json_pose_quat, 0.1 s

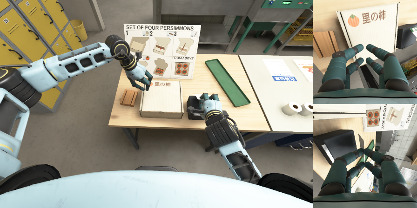R 429 -206 168, 85 -12 -51, 51 -6 86, 0, tips 19 -8 130, 19 4 131, -19 6 131, -19 -6 131. L 506 65 160, 3 -36 -93, -21 -91 35, 5, tips 19 10 131, 19 -10 131, -19 -10 131, -19 10 131. Base. Camera 121 1 635, 51 2 -86, 3 -100 0
{"right": {"position": [0.429, -0.206, 0.168], "rotation": [0.375, 0.653, 0.573, 0.324], "gripper": 0.000, "thumb": [0.019, -0.008, 0.130], "index": [0.019, 0.004, 0.131], "middle": [-0.019, 0.006, 0.131], "ring": [-0.019, -0.006, 0.131]}, "left": {"position": [0.506, 0.065, 0.160], "rotation": [0.181, 0.977, -0.103, 0.035], "gripper": 0.005, "thumb": [0.019, 0.010, 0.131], "index": [0.019, -0.010, 0.131], "middle": [-0.019, -0.010, 0.131], "ring": [-0.019, 0.010, 0.131]}, "base": [0.000, 0.000, 0.000]}

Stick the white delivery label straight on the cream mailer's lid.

{"right": {"position": [0.433, -0.148, 0.179], "rotation": [0.375, 0.653, 0.579, 0.313], "thumb": [0.019, -0.004, 0.129], "index": [0.019, -0.003, 0.128], "middle": [-0.019, -0.002, 0.127], "ring": [-0.019, 0.001, 0.127]}, "left": {"position": [0.522, 0.071, 0.164], "rotation": [0.234, 0.972, -0.024, 0.001], "gripper": 0.004, "thumb": [0.018, 0.010, 0.131], "index": [0.019, -0.011, 0.131], "middle": [-0.019, -0.011, 0.131]}}
